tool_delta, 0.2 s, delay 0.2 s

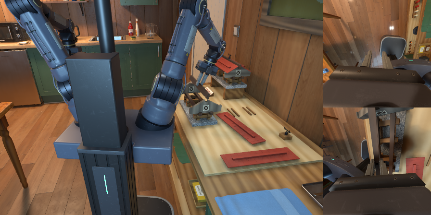R 205 418 1134, -37 93 -6, 92 37 15, 14. L -481 327 1142, 0 100 0, 99 0 -10, 29. Base. Camera 610, -1 44 90, 100 1 0

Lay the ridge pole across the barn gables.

R500502501500500500486 L500500500 B500500500
